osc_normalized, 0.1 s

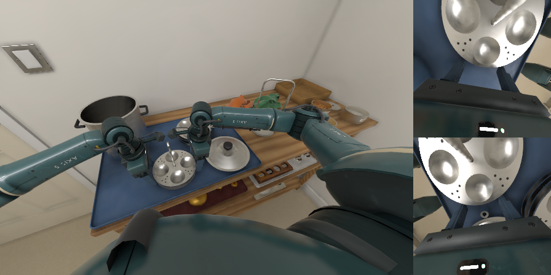R 419 -108 38, -1 14 -99, 100 -3 -1, 70. L 422 56 40, -2 -13 -99, -100 1 1, 71. Base. Camera 105 -30 480, 66 -26 -70, -37 -93 0

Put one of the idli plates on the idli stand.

[-0.003, -0.020, 0.032, 0.000, 0.000, 0.000, -0.27, 0.006, 0.018, 0.032, 0.000, 0.000, 0.000, -0.27, 0.000, 0.000, 0.000]
